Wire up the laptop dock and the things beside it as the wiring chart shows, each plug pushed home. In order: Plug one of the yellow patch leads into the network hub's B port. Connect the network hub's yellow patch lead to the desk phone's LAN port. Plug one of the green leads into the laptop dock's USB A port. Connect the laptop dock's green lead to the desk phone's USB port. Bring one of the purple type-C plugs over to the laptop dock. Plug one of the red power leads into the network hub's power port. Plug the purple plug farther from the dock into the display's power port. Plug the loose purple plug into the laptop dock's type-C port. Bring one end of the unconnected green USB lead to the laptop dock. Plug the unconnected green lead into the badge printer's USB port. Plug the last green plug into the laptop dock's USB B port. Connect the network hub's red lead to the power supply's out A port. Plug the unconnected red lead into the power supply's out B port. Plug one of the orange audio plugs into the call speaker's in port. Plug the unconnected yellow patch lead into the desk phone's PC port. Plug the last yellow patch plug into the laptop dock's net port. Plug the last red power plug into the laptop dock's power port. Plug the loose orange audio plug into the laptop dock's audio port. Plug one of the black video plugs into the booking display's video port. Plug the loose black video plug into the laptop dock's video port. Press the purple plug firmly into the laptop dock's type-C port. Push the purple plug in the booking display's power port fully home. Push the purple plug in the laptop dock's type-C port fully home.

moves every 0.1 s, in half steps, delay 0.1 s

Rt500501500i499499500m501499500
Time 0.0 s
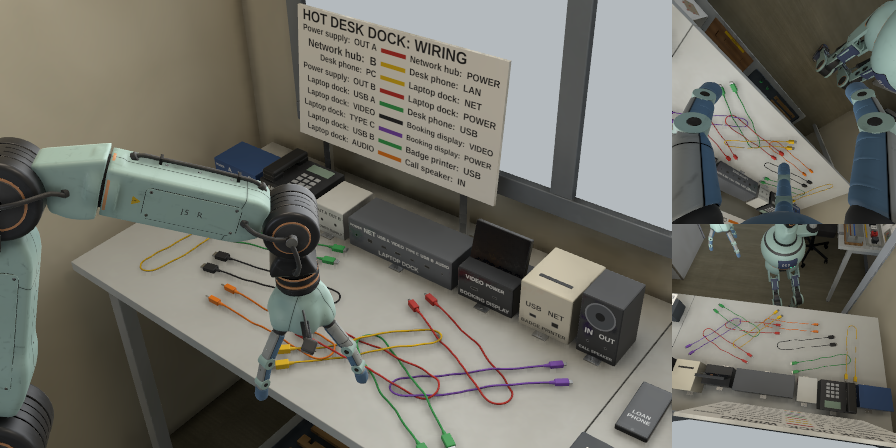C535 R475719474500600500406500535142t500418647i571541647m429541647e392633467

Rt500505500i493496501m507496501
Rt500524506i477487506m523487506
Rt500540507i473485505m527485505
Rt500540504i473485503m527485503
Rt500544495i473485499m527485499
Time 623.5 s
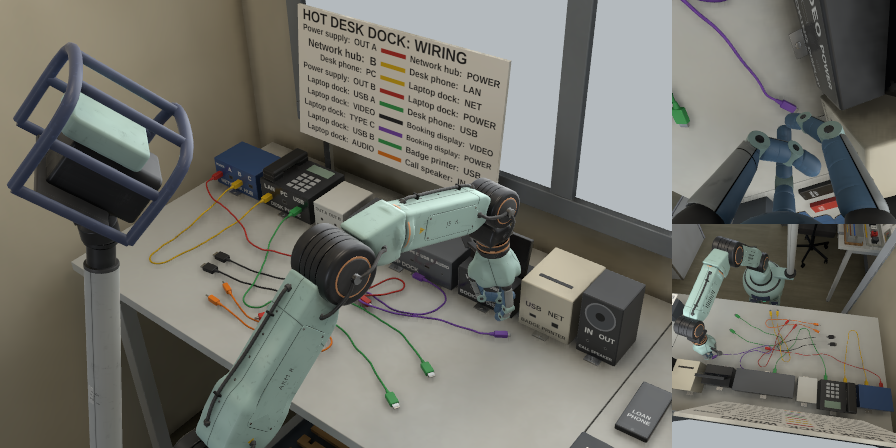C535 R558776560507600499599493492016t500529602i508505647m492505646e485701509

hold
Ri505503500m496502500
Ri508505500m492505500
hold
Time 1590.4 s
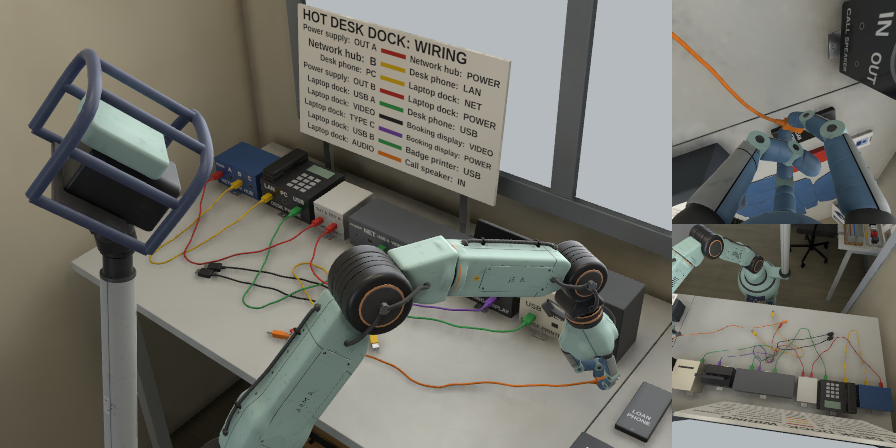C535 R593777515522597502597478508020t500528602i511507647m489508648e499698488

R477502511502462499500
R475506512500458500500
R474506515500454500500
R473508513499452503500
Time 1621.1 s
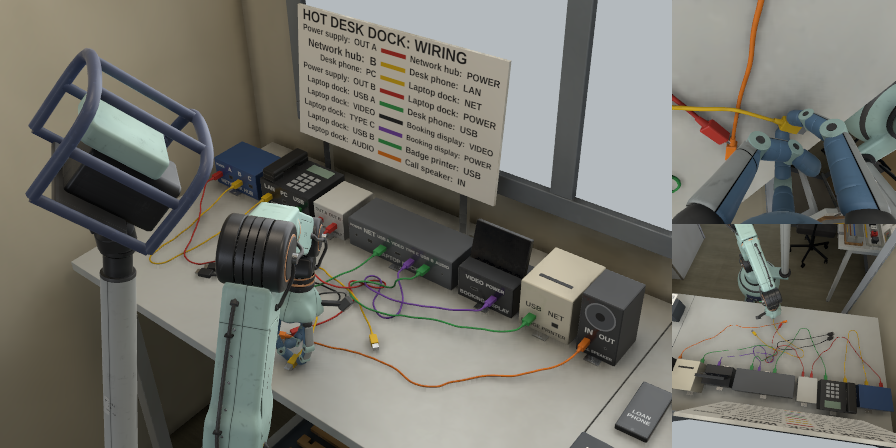C535 R462788550489597480451477416021t500528602i513505647m488505647e460680490

R497460474
R497456471
R498452469
R498450469
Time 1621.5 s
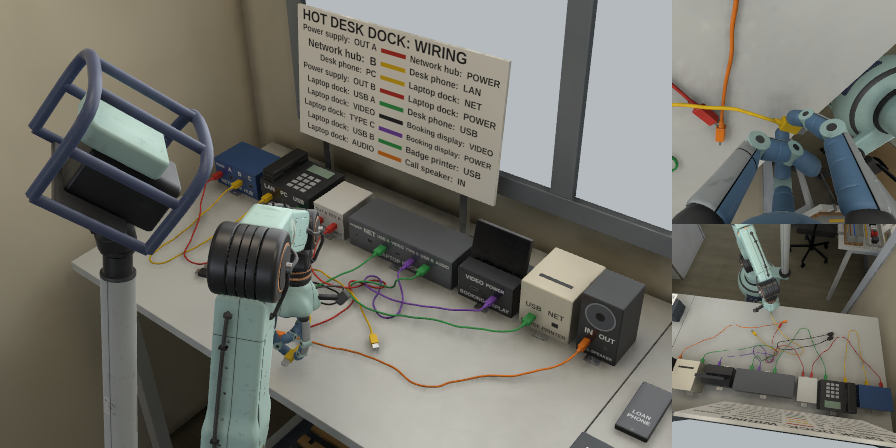C535 R461779545489598481451478416021t500529602i513505647m488505647e458677481

R498448469500500500500
R500446468
R501444467
R501442467
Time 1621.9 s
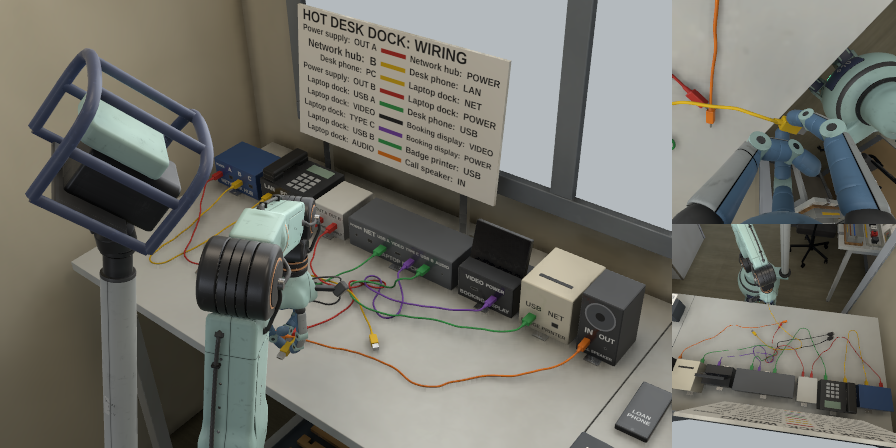C535 R461768538489598482451479415021t500528602i513505647m488505647e457675469

R501442467
R502444468
R503444470
R503448473
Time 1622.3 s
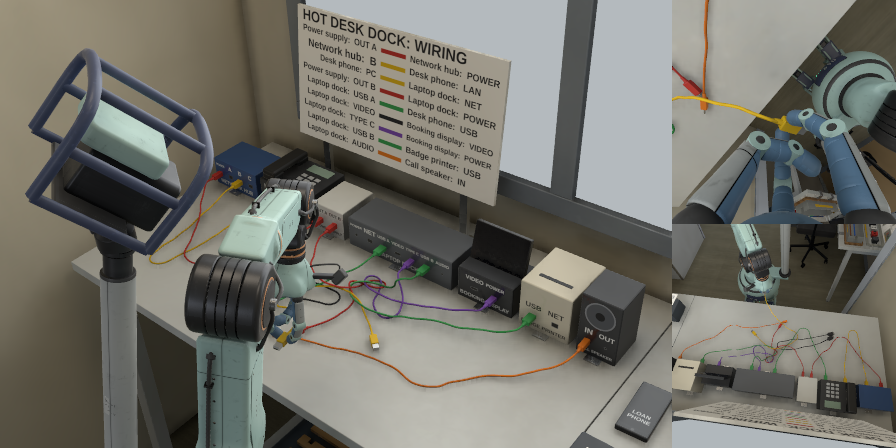C535 R461755530489598482451479415021t500529602i513505647m488505647e455674458

R501450474
R502454476
R503456477
R503460482
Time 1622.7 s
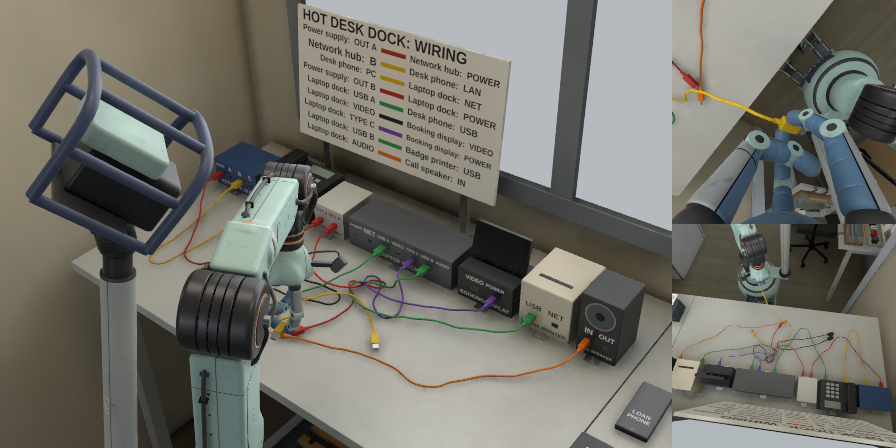C535 R461744525489598482451479415021t500529602i513505647m488505647e453674451

R501468486
R499482491
hold
hold
